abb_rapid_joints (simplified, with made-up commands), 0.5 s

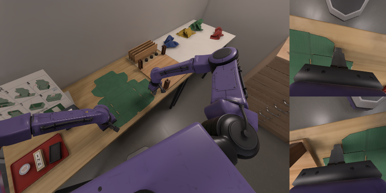R joints 99 51 46 95 -70 -62 42, 492 -307 12, 0 0 -100, -27 96 0, 0. L joints 94 25 53 110 -81 -66 121, 386 74 12, 0 0 -100, -27 96 0, 0. Torso joints 773. Base. Camera 111 -31 695, 48 -24 -84, -45 -89 0
T_ROB_R: MoveAbsJ [99.0,51.2,46.4,94.9,-70.0,-62.3,41.6], v10, fine, tool0;
T_ROB_R: g_MoveTo 0.0;
T_ROB_L: MoveAbsJ [94.4,24.6,53.1,110.2,-81.3,-65.7,120.7], v10, fine, tool0;
T_ROB_L: g_MoveTo 0.0;
Set_torso [773.0];
Set_base [0.0,0.0,0.0];

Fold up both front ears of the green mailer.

T_ROB_R: MoveAbsJ [98.1,50.3,47.5,95.5,-70.4,-62.9,43.6], v20, fine, tool0;
T_ROB_R: g_MoveTo 0.1;
T_ROB_L: MoveAbsJ [93.6,22.6,54.1,108.4,-80.4,-66.2,120.9], v20, fine, tool0;
Set_torso [771.4];
